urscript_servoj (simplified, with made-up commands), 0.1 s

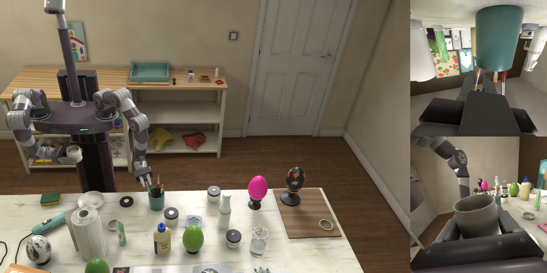R joints -7 58 30 116 -78 -95 156, 301 59 221, 11 99 -1, 99 -11 0, 73. L joints 47 66 49 78 -31 -102 163, 444 434 123, 96 28 1, -28 94 18, 24. Torso joints 906. Base. Camera 1731 582 1407, -80 9 -59, 7 100 5
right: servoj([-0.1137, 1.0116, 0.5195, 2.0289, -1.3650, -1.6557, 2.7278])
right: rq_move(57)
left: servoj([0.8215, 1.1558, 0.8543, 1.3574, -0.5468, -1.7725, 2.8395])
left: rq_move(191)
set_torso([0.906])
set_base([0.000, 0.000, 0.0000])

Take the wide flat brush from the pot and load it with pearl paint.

right: servoj([-0.1133, 1.0109, 0.5200, 2.0299, -1.3659, -1.6562, 2.7269])
right: rq_move(83)
left: servoj([0.7841, 1.1658, 0.8151, 1.3271, -0.5030, -1.7227, 2.8763])
set_base([0.000, 0.000, 0.0001])
